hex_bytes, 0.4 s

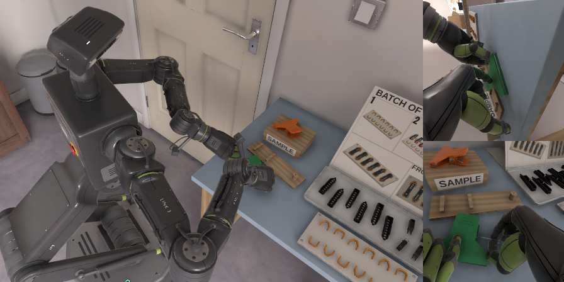R 188 889 662, -9 90 42, 99 5 11, 0, tips 18 37 106, 19 51 108, 7 44 67, -10 41 60, -21 40 54. L 121 863 752, 62 64 46, -60 1 80, 59, tips 15 4 124, 15 -97 125, 7 -44 74, -10 -40 66, -22 -39 60. Base. Camera 892, 3 73 68, 100 -5 0

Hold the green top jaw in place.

7BA80B7DB800800800FFF80080080080080080080080080080080080080080080080080080080080080061E800800800800800800800800800800800800800800800800800800
